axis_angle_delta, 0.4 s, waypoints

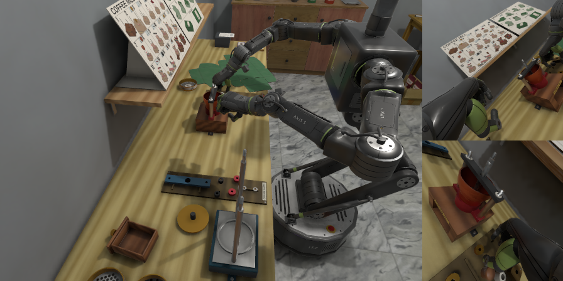R 560 -139 79, -1 0 -100, 91 41 -1, 23, tips 15 20 125, 15 74 125, 6 43 74, -10 40 66, -21 39 60. L 511 212 217, 44 -24 -87, -76 41 -50, 12, tips 17 -27 106, 18 -66 108, 6 -44 74, -10 -40 66, -22 -39 60. Base. Camera 448 977 760, 11 -74 -66, -99 -14 0

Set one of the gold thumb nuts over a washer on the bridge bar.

right position: -0.3 0.4 -5.2; rotation: 0.37 -0.88 -0.30 0.7; gripper: 2.4; thumb: 0.0 -0.1 0.0; index: 0.0 0.1 0.0; middle: 0.0 0.0 0.0; ring: 0.0 0.0 0.0; little: 0.0 0.0 0.0
left position: 0.0 0.0 0.0; gripper: 1.3; index: 0.0 0.0 0.0; middle: 0.0 0.0 0.0; ring: 0.0 0.0 0.0; little: 0.0 0.0 0.0
base: 0.0 0.0 0.0
